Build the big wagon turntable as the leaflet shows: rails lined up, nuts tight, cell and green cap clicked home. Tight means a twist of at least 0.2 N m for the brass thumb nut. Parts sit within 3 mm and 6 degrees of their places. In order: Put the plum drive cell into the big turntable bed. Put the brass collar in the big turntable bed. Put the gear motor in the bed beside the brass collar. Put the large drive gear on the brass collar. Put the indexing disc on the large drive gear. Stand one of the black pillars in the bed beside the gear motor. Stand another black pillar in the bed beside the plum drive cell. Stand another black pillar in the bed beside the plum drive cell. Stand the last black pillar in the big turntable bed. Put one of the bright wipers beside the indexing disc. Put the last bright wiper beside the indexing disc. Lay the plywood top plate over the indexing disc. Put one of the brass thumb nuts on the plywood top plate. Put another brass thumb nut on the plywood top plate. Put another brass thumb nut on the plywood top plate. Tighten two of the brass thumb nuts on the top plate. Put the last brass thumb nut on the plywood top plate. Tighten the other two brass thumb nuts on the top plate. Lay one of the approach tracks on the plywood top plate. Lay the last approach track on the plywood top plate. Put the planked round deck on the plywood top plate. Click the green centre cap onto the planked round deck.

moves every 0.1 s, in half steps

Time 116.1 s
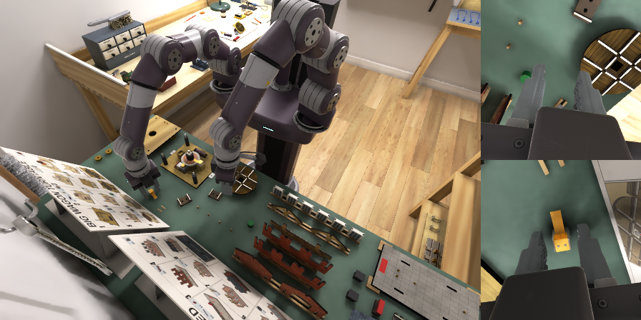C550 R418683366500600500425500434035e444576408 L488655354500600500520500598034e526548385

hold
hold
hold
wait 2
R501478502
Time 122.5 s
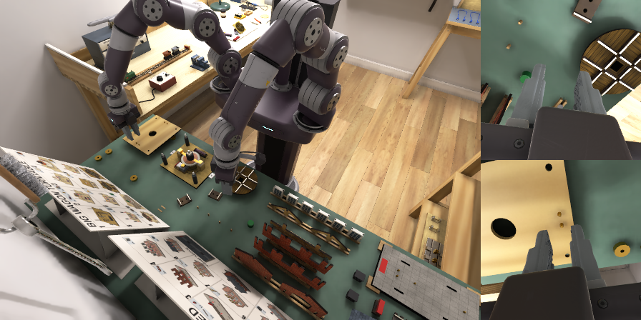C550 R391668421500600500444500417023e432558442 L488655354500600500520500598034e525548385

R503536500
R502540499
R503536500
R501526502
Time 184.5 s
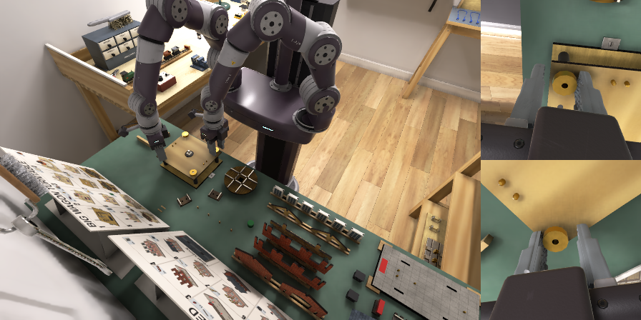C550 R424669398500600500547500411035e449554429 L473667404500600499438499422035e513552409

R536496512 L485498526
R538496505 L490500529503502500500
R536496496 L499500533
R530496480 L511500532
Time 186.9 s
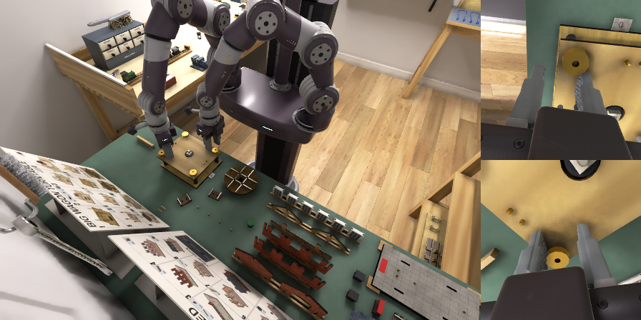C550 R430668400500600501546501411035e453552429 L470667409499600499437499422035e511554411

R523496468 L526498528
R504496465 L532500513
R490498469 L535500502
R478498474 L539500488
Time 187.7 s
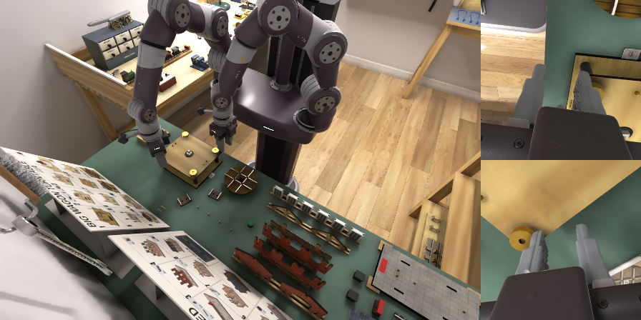C550 R425668389501600500546499411033e450556424 L482667408500600501437500422033e517550411

R468498506 L508500469
R474498522 L494500471
R483498533 L484500477
R499498533 L478498490
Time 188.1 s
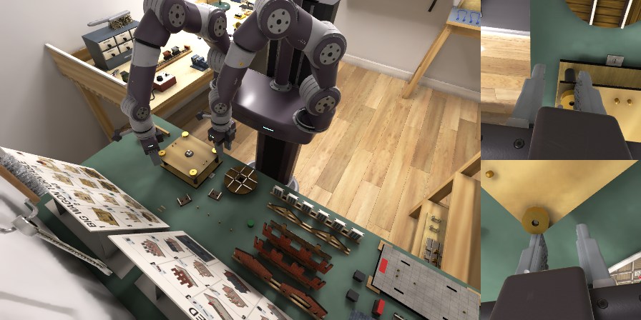C550 R420668393500600499546499411034e448556426 L480668402500600500437501422034e516551407

R514498532 L472496500
R529498531 L468496514
R539498528 L472496526
R540498516 L481498524
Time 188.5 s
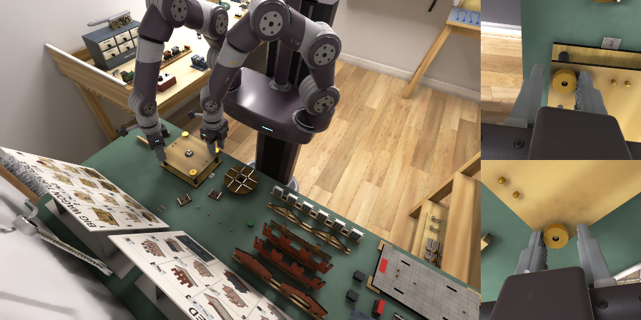C550 R424668398499600500547500411035e450554429 L473667404500600499437499422035e513552408

R529498510 L489500517500494500500
R506502508 L498502501500454500500
R488504505 L507506486501420502500
R487504503 L510504487501438502500
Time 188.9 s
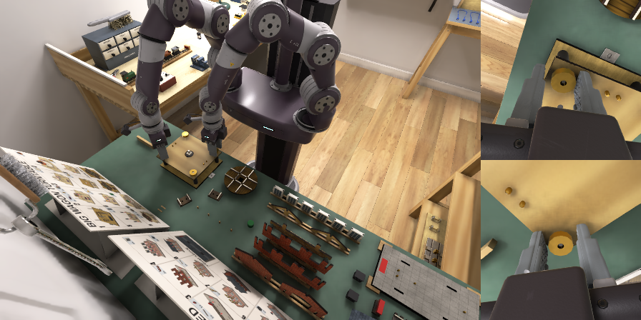C550 R424669399500600500546500411034e450554429 L473668403500600499470499405034e512554408

L503500495500476500500
hold
hold
R503498500500500500478 L503498500500500500478
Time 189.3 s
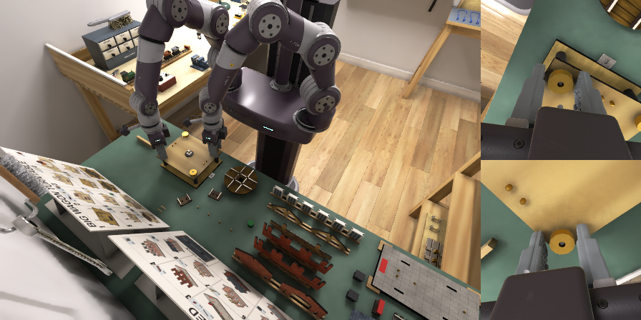C550 R424669400500600500546500411034e449554429 L473668403500600499474499403034e512554408

hold
hold
hold
R501498502500508500500 L501498502500508500500
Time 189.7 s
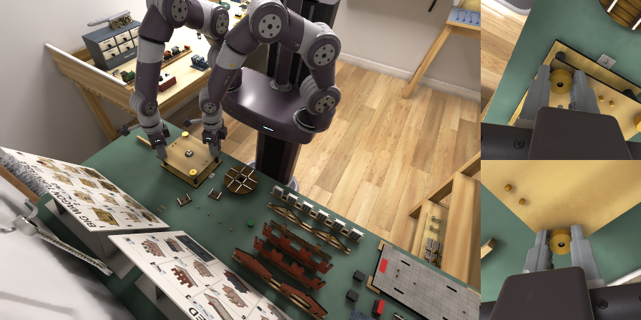C550 R424669399500600500545500411023e449554429 L473668403500600499474499403025e512554408

R501498502500544500500 L501498502501544502500
R501498502500582500500 L501498502501584502500
R501498502500602500500 L501498502500602500500
R501498502500604500500 L501498502502604499500
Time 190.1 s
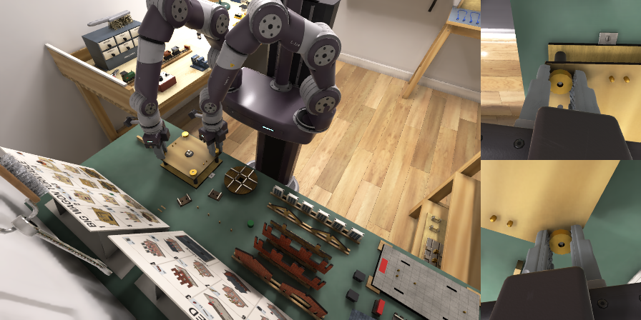C550 R424669399500600500487500401023e449554429 L473668402500600499423499436025e512554408

R501498502499606498500 L501498502502606499500
R501498502499606498500 L503498503500606500500
R501498502500606500500 L503498503500606500500
R501498502500606500500 L504498502502606499500
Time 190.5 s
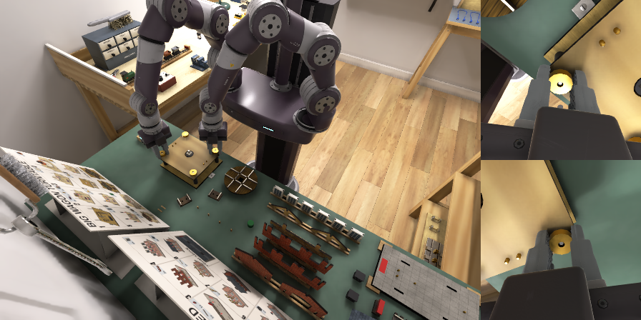C550 R424669399500600500420500440023e449554429 L473668402499600499400499509025e512554408

R501498502500604500500 L504498502502604499500
R501498502500604500500 L504498502502604499500
R501498502500604500500 L504498502502606499500
R501496502499606498500 L504498502502606499500
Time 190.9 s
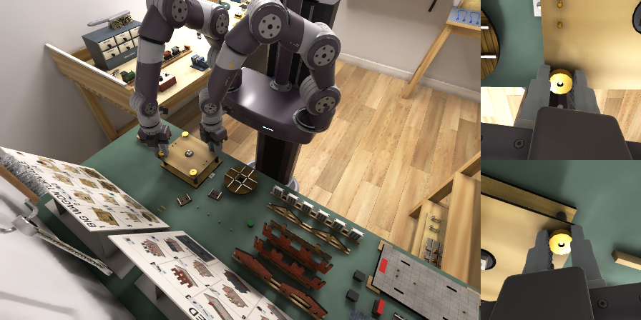C550 R424669399500600500401500513023e449554429 L473668403500600500436499577024e512554408

R501496502499606498500 L504498502500604500500
R501496502500606500500 L504498502500606500500
R501496502500604500500 L504498502500606500500
R501496502499604498500 L504498502500604500500
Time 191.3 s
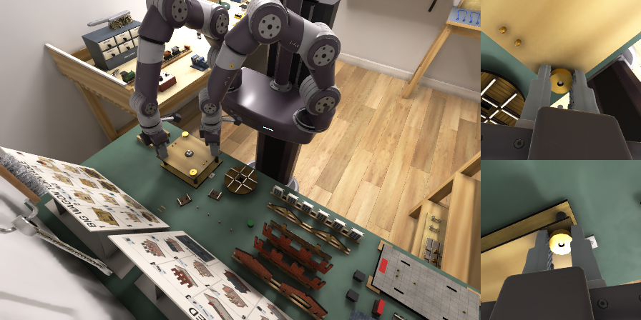C550 R424669399500600500439500580023e449554429 L473668403500600500509500600023e512554408

R501496502499606498500 L504498502500606500500
R501496502499604498500 L504498502500604500500
R501496502500606500500 L504498502500606500500
R503496500500606500500 L506498500502606499500
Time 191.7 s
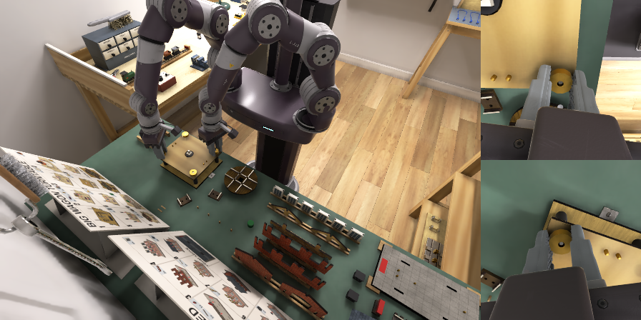C550 R424669399500600500514500599023e449554429 L473668403500600500577500564023e512554408

R503496500500606500500 L506498500502606499500
R503496500499604498500 L506498500502606499500
R503496500499606498500 L504498502502606499500
R501496502500606500500 L504498502502606499500
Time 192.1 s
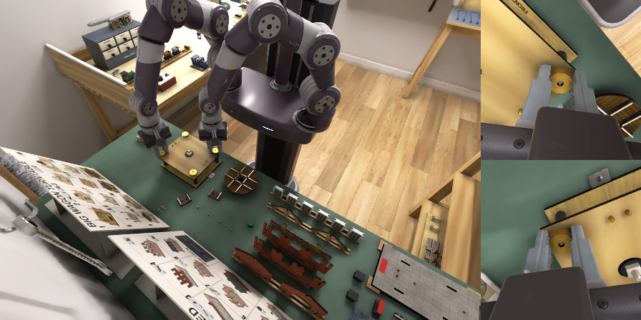C550 R424669399500600500580499560023e449554429 L473668403500600500600500490023e512554408

R501496502500606500500 L503498500502606499500
R503496500500606500500 L503498500502604499500
R503496500500606500500 L504498499502604499500
R503496500500600500500 L504498499500600500500
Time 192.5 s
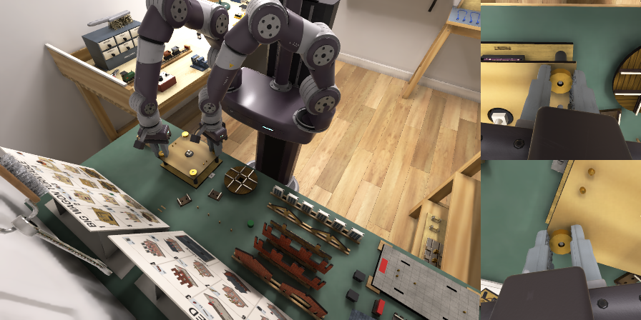C550 R424669400500600500599500488023e449554429 L473668403500600500564499424023e512554408

R503498500500486500500 L503498500500486500500
hold
hold
R503498500500498500500
hold
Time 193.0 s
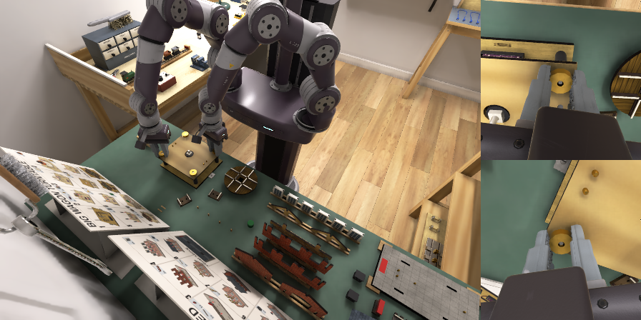C550 R424669399501600500600499502023e449554429 L473668403500600500576500435023e511554408

R503498500500498500511 L503498500500504500500
L503498500500534500500
L503498500500562500511
L503498500500514500500
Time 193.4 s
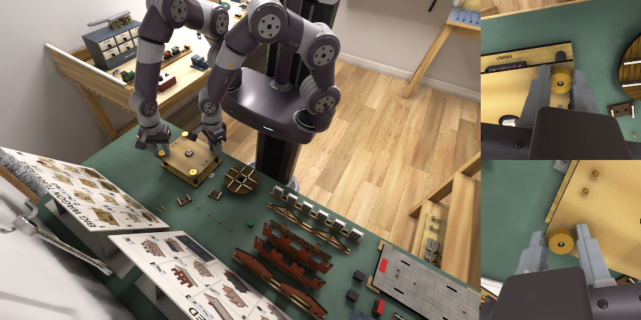C550 R424669399501600500600499503034e449555429 L473668403500600499557499418034e511554408

L503498500500442500500
L503498500498404501500
L501498502498396501500
L501500502500396500500
